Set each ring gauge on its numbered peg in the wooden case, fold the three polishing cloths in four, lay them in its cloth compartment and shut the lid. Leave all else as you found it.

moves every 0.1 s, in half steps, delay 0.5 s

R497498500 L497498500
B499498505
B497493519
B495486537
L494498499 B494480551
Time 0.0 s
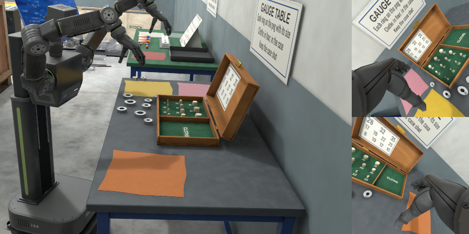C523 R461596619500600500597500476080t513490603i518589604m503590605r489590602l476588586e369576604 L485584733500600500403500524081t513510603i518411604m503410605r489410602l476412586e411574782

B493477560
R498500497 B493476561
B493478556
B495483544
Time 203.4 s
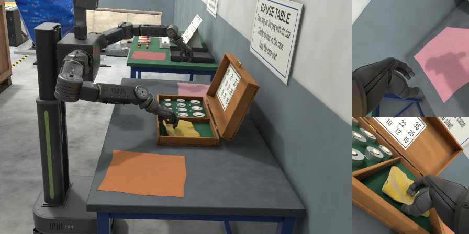C523 R504666619526597501597474504028t513519604i519560605m505560605r492533555l482533550e406614581 L526639812500600500400500500028t513481604i520440605m505440605r492466556l482467550e429601827

R525428539500500526500
R527432540500500528500e583466524
R525436541498500527500e580462526
R520448532497500522500
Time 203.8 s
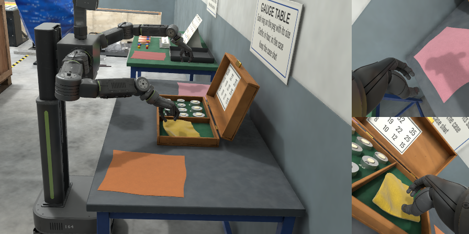C523 R505655619524597501597476504028t513519604i519560605m505560605r492533555l482533550e405614581 L526639812500600500400500500028t513481604i520440605m505440605r492466556l482467550e429601827

R513462523498500514500
R506478511499500508500
R501490504
hold
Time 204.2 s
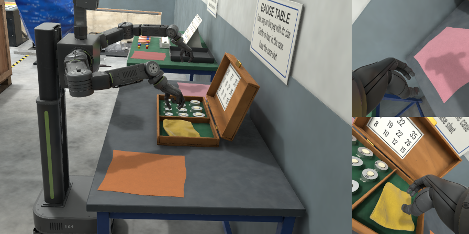C523 R509643626509600501599491504028t513519604i519560605m505560605r492533555l482533550e416610583 L526639812500600500400500500028t513481604i520440605m505440605r492466556l482467550e429601827

hold
B500501500
B500510499
B501524498
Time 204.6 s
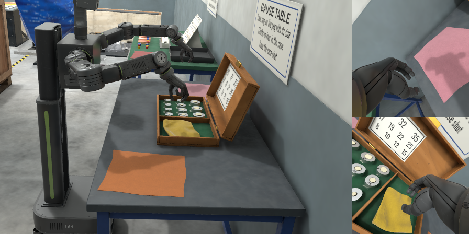C523 R511637629500600500600500504028t513519604i519560605m505560605r492533555l482533550e425605586 L526639813500600500400500500028t513481604i520440605m505440605r492466556l482467550e429602827

B502538497
B502544497
B501542497
B501531498
B501515499
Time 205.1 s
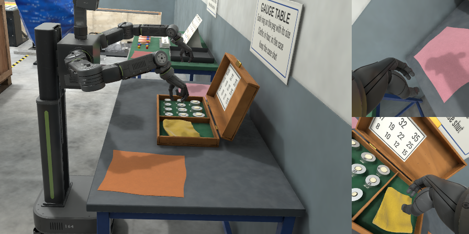C523 R511637630500600500600500504028t513519604i519560605m505560605r492533555l482533550e425605588 L526639813500600501400500500028t513481604i520440605m505440605r492466556l482467550e429602829

hold
hold
hold
hold
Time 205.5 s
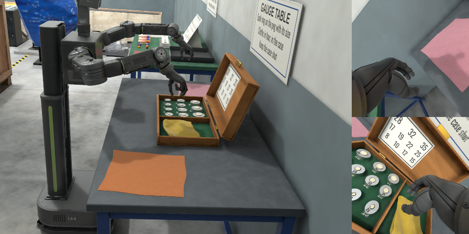C523 R510636650500600499600500503028t513519604i519560605m505560605r492533555l482533550e424605608 L527640833500600500400500501028t513481604i520440605m505440605r492466556l482467550e430602849

hold
hold
hold
hold
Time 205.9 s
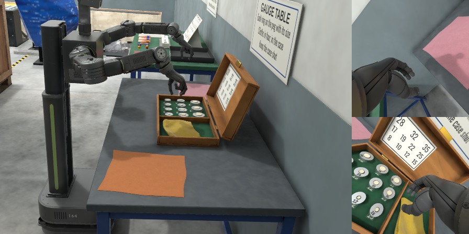C523 R510637650500600500600500503028t513519604i519560605m505560605r492533555l482533550e424605609 L527639832500600501400500501028t513481604i520440605m505440605r492466556l482467550e431601849

hold
hold
R500500516t500496500i500503500m500503500 L502500496t500502500i500498500m500498500
R502500532m500504500 L504502489t500504500i500496500m500496500
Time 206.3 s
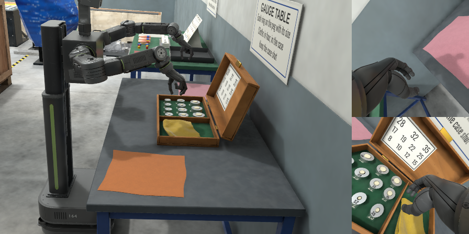C523 R510637651500600500600500503028t513519604i519560605m505560605r492533555l482533550e424605609 L527639834500600500400500501028t513481604i520440605m505440605r492466556l482467550e431602849

R506502559 L511504479
R510504584 L518508471
R513504604500502500500 L523508464
R514504614 L526510462
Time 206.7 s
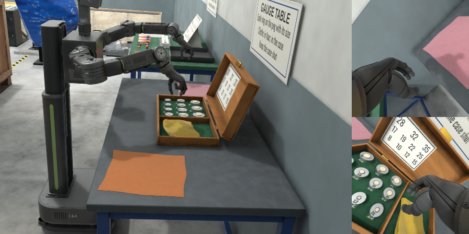C523 R510637651500600500600500503028t513519604i519560605m505560605r492533555l482533550e424605609 L527639833500600500400500501028t513481604i520440605m505440605r492466556l482467550e431602849

R515504618e576472557 L526508459
R515506618e574462564 L526508459
R513504617e570452572 L523508459
R513504617502502499500e567450582 L523510459
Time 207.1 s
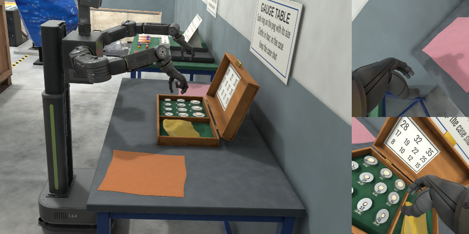C523 R512638662500600500600500503035t512516604i519563605m505564605r492533555l482533550e432603613 L530640830500600500400500501035t513484604i520437605m505437605r492466556l482467550e434602847

R513504617e564450590 L525510457
R513504617e559456594 L526510459
R513504617e557470598 L525508460
R513506617500502500500e553478603 L523510459
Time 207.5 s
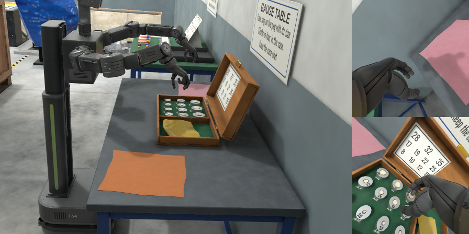C523 R515639680500600500600500502035t512516604i519563605m505564605r492533555l482533550e442599621 L534642823499600500400499501036t513485604i520436605m505437605r492466556l482467550e438601844

R515506616e546476609 L525512460
R517508614e540482611 L525516460
R526514610500502497500e537498611 L524522466499500498500
R536522604e536518610 L524526469
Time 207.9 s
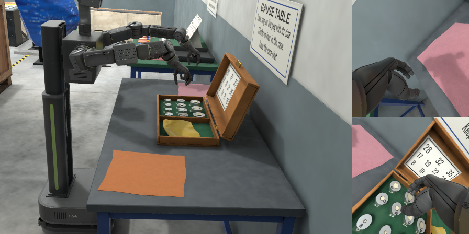C523 R518640701500600500600500501035t512516604i519563605m505564605r492533555l482533550e454590635 L539644816500600500400500501036t513485604i520436605m505437605r492466556l482467550e444601839

R555538589e533540604 L522534473
R570548572e530562593 L520536477
R581560551e525572587 L516542482
R587564533 L514542486
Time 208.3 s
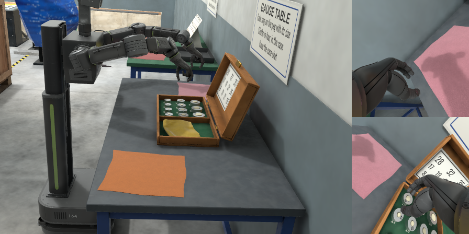C523 R521641721499600499600501500035t512516604i519563605m505564605r492533555l482533550e462586654 L544646809499600500400499501036t513485604i520436605m505437605r492466556l482467550e449602833

R586568519 L513542490
R582562514 L511540489
R567550508e497576577 L508532491
R545536502e496564559 L505522493
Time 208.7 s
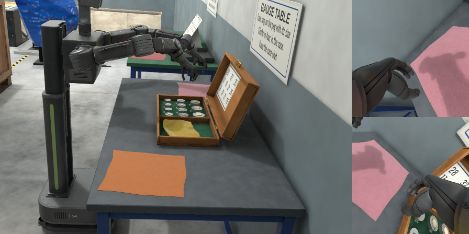C523 R530647738499600499600501499035t512515604i519563605m505564605r492533555l482533550e468591673 L548652805500600499400500501036t513485604i520436605m505437605r492466556l482467550e453605828

R523522497e497546535
hold
hold
hold
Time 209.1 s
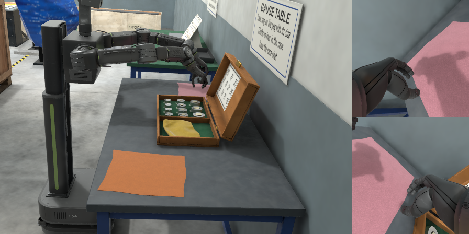C523 R547659744499600500600501499035t512515604i519563605m505564605r492533555l482533550e470607691 L551661803500600499400500501036t513485604i520436605m505437605r492466556l482467550e456610824

hold
hold
hold
R496498495
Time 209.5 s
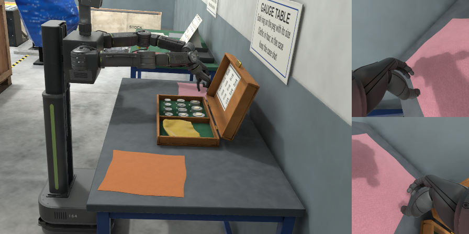C523 R551663745500600500600500499035t512515604i519563605m505564605r492533555l482533550e470612695 L552663802500600500400500501036t513485604i520436605m505437605r492466556l482467550e457610824

R497498492
hold
R496498495
R496498498
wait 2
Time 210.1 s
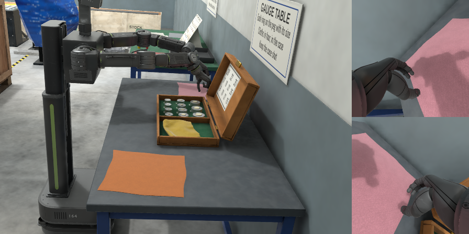C523 R552663744500600500600500499035t512515604i519563605m505564605r492533555l482533550e470612695 L552663802500600500400500501036t513485604i520436605m505437605r492466556l482467550e457610824

R496502498 L496502498
R496508498 L496506495
R496516498 L498516497
R495524497e498526504 L498524497
R496530495e499530508 L496530498
R496530495e498532507 L496530498
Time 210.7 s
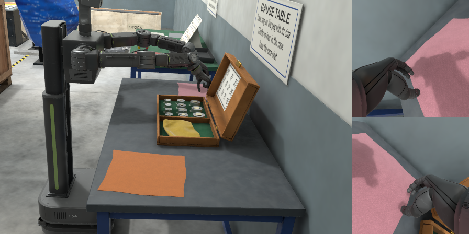C523 R552663744500600500600500499035t512515604i519563605m505564605r492533555l482533550e470612695 L552663802500600500400500501036t513485604i520436605m505437605r492466556l482467550e457610824

R498524497e497526512 L496524498
R496518498e495522507 L496518498
hold
hold
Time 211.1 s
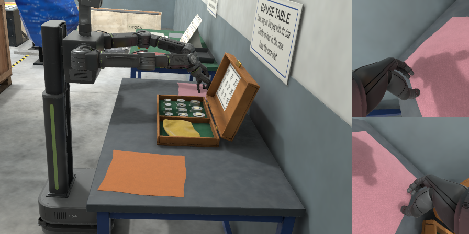C523 R552666744500600500600500499035t512515604i519563605m505564605r492533555l482533550e470615695 L552666802500600500400500501036t513485604i520436605m505437605r492466556l482467550e457613823

hold
hold
R496500495 L498500497
R498502497 L498502497
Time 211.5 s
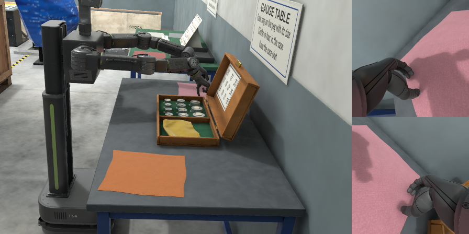C523 R552670744500600500600500499035t512515604i519563605m505564605r492533555l482533550e470618695 L552670802500600500400500501036t513485604i520436605m505437605r492466556l482467550e457614823

R498504497 L498504497
R496506498 L496504498
R495506497 L496506498
R495506497
Ri500501501m500500501
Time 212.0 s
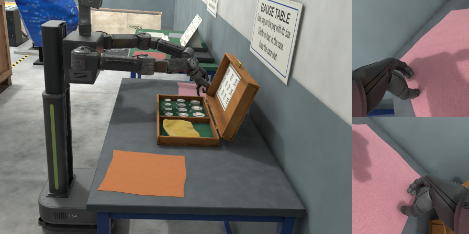C523 R552671744500600500600500499035t512515604i519563605m505564605r492533555l482533550e470619695 L552671802500600500400500501036t513485604i520436605m505437605r492466556l482467550e457615823

Rt500498501 Lt500501500
Rm500499501
hold
Rt500497500i501501500 Lt500502500i499501500
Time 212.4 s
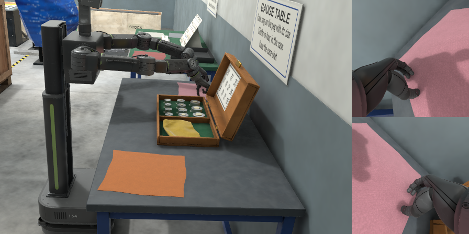C523 R552672744500600500600500499035t512516604i519563605m505564605r492533555l482533550e470619696 L552672802500600500400500501036t513484604i520436605m505436605r492466556l482467550e457615823

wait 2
Rt500504500i500495500m500495500 Lt500496500i500505500m500504500
hold
R498504497i500494500m500495500 Li500505500m500504500
Rt500505500i500494500m500495500 Lt500496500i500505500m500504500
Ri500494500m500495500 Lt500496500i500505500m500504500
Rt500504500i500494500m500495500 Li500505500m500504500
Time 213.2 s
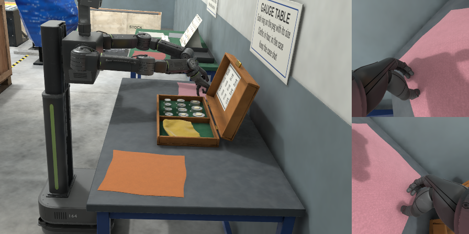C523 R552672744501600500600499499035t513516604i520563605m505564605r492533555l482533550e470619696 L552672802501600500400501501036t513485604i520436605m505437605r492466556l482467550e457615823

Rt500505500i500494500m500495500 L497504500t500496500i500506500m500504500
Rt500505500i500494500m500495500 Lt500496500i500506500m500504500
Rt500505500i500493500m500495500 Lt500496500i500506500m500504500
Rt500506500i500493500m500495500 Lt500496500i500506499m500504500
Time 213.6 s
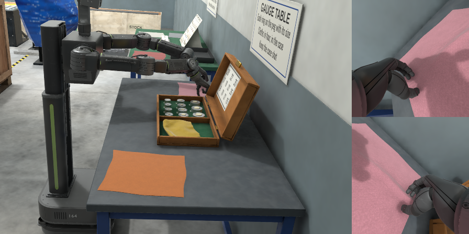C523 R551672744500600500600500499027t513519604i520557606m505558605r492533555l482533550e470619696 L552672802500600499400500501028t512482604i520441605m505441605r492466556l482467550e457615823

Rt500506500i500493500m500495500 Lt500496500i500506499m500504500
Rt500506500i499492499m500495500 Lt500496500i500506500m500504500
Rt499506500i499493498m500495500 Lt500495500m500504500
Rt499507499m500495500 Lt499495500i500505500m500504500
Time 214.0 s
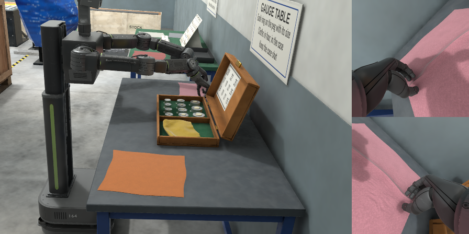C523 R552672744500600500600500499016t513523605i520551606m505552605r492533555l482533550e470619696 L552672802500600499400500501019t513478604i520446606m505446605r492466556l482467550e457615823

Rt500504499m500494500 Lt499495500i500506499m500504500
Rt500506498m500497499 Lt499495500i500506499m500504500
Rt501517494i498494497m499494496r500500499l500500499 Lt499494499m500505500
Rt503528489i496489495m498490493r500500498l500500498 Lt499498499m500505500
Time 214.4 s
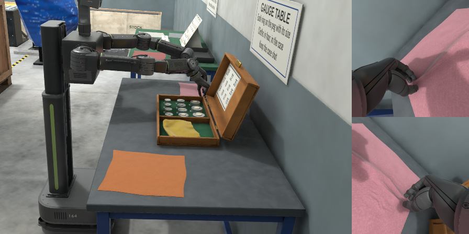C523 R551672744500600500600500499005t513528605i521544606m505546605r492533555l482533550e470619696 L552672802500600499400500501010t513474605i520453605m505451605r492466556l482467550e457615823

Rt504534484i494486493m498486491r500500497 Li498504499m500505500
Rl501500498 Lt500491498i498505498m500502499
Rm497487492r500500498l501501498 Lt501479493i496510496m499506496r500500498l500500498
R498504497m498486491r500500498 Lt503469486i494514493m498510492
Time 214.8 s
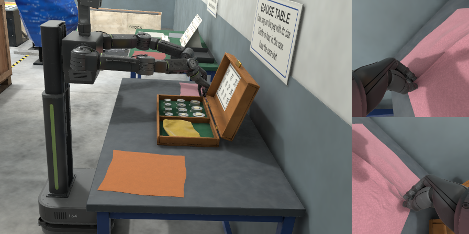C523 R551671744500600500600500499001t513527606i520540605m506542606r492533555l482533550e470619696 L552672802500600499400500501002t513471605i521458606m505455605r492466556l482467550e457615823

Rt504534483r500500498l500500498 Lt503467483i493515492m498513491r500500497
Rr500500498l500500498 Lt503468484l501500498
R498506497i493486493r500500498 Lm498512492r500500498
Rr500501498l500500498 Lr500500498l501500498
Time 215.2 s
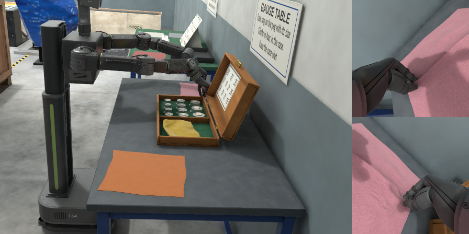C523 R551671744500600500600500499000t513529605i521540605m506542605r492533553l482533548e470619696 L552672802500600500400500501000t513472605i521459605m506460605r492466556l482467550e457615823

Rr500501498l500501498 Lr500500498l500500498
Li493516492r500500498
Rr500501499 Lr500500498l500500498
Rl500501499 L500506500r500500498
Ll500499498
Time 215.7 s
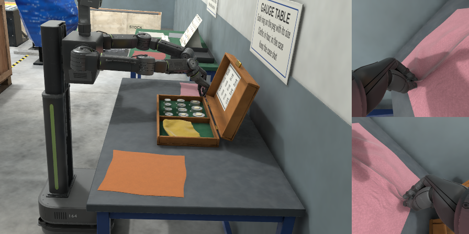C523 R551671744500600500600500499000t513529605i521540605m505542605r492533550l482533545e470619696 L552672802500600499400500501000t513468605i521459605m505459605r492466552l483467547e457615823

Rr500501499 Lr499499498
L500504500
Ll500499499
Lr500499499
hold
Lr500499500
Lr500499500
hold
